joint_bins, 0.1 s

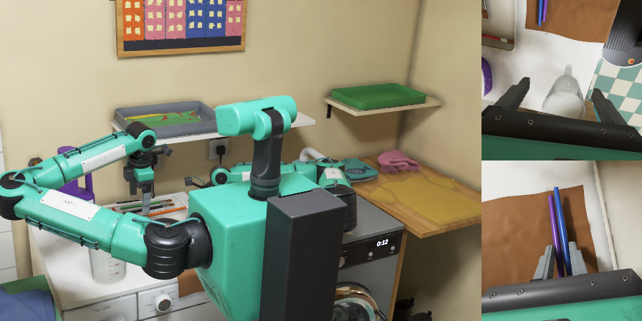R joints 77 38 -86 105 93 -58 -27, 562 -33 37, 2 55 -84, 100 0 2, 24. L joints 102 46 -80 123 102 -100 -12, 467 171 225, 10 0 -100, -100 1 -10, 101. Torso joints 583. Base. Camera -1005 691 991, 80 -47 -38, -49 -87 5

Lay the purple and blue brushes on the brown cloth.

127 130 127 132 125 129 131 46 128 128 128 128 128 128 128 235 128 128 128 128
